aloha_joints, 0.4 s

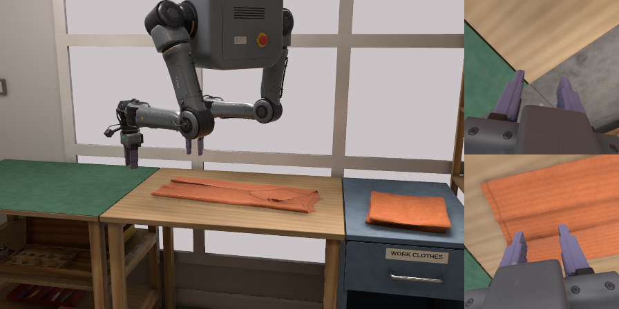R joints 0 -1 -18 94 -12 -94 89, 407 -108 957, 0 0 -100, -85 -52 0, 45. L joints -25 -7 11 121 -19 -96 -93, 282 266 991, 0 0 -100, -99 15 0, 46. Torso joints 751. Base. Camera -1373 1098 1478, 76 -61 -24, -62 -78 0
[-0.431, -0.126, 0.192, 2.118, -0.323, -1.675, -1.623, 0.49, -0.005, -0.010, -0.310, 1.634, -0.212, -1.632, 1.545, 0.48, 0.751, 0.000, 0.000, 0.000]

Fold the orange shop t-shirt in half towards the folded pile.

[-0.413, -0.095, 0.135, 2.102, -0.306, -1.683, -1.541, 0.49, 0.018, -0.017, -0.307, 1.605, -0.209, -1.626, 1.540, 0.48, 0.751, 0.000, 0.000, 0.000]
